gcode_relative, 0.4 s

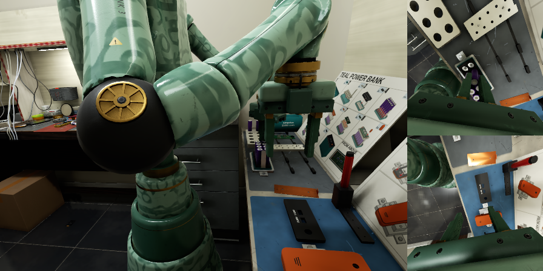R 315 -289 176, 0 0 -100, 99 -13 0, 57. L 358 25 74, -1 2 -100, 61 -79 -2, 17. Base. Camera 173 -648 338, -3 94 -33, 100 1 -6

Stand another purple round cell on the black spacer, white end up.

T2 G91 G1 X-0.4 Y0.6 Z-2.0 A0.0 B0.0 C0.0 S7.0
